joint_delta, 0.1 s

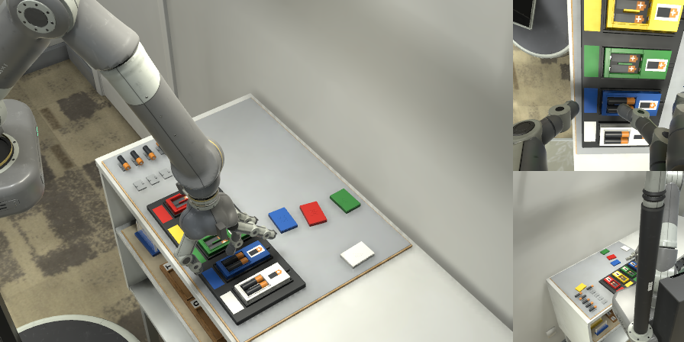R joints 38 35 11 122 -18 25 -41, 468 -205 81, 5 1 -100, 96 28 5, 58, tips 0 -42 176, 30 116 164, 0 39 179, -30 125 157. Torso joints 902. Base. Camera 299 -1163 1248, 19 70 -69, 96 -29 -2

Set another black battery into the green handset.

R490497495503505498516499t500500500i500505495m500500499r500500500 B500500500
